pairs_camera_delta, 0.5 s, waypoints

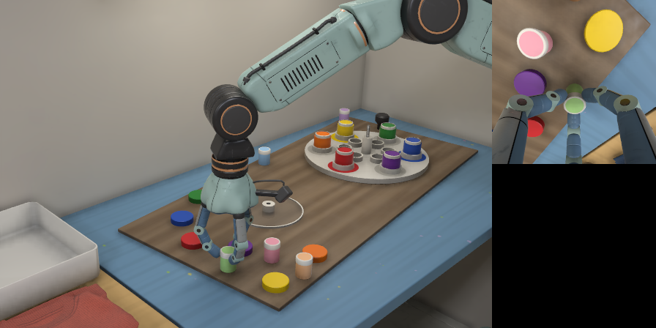R -29 149 1088, -2 92 40, -58 32 -75, 23, tips 0 -19 146, 17 10 146, -18 10 146. Base. Camera 628, 1 -91 -41

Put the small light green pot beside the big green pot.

position x=+35 y=-70 z=+26 rotation rx=+0.0 ry=+2.8 rz=+1.5 grip=-15 thumb thumb_x=+0 thumb_y=+10 thumb_z=-4 index index_x=-13 index_y=-8 index_z=-6 middle middle_x=+13 middle_y=-7 middle_z=-6 | base forward=+0 left=+0 turn_left=+0.0
